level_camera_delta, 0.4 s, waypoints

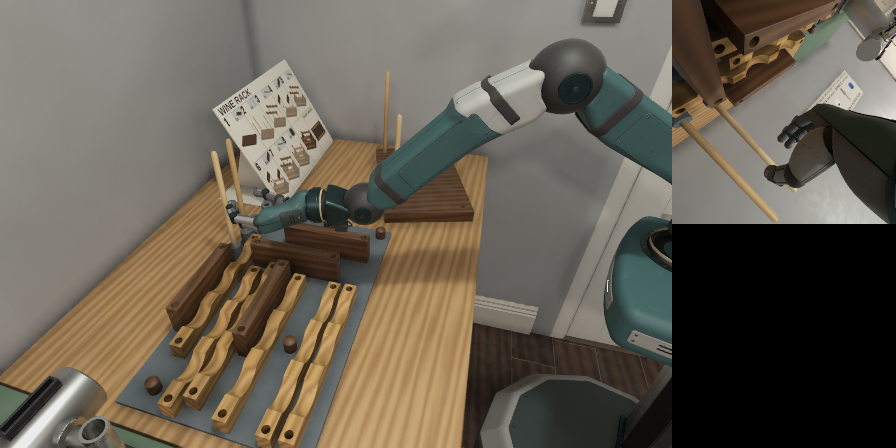R -188 458 693, -72 0 70, -69 14 -71, 40, tips 15 19 124, 21 74 125, 4 75 125. Base. Camera 1403, -2 60 80, 100 3 0

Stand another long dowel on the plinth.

R446507528500502500499t500500500i500500500m500499500 B500500500
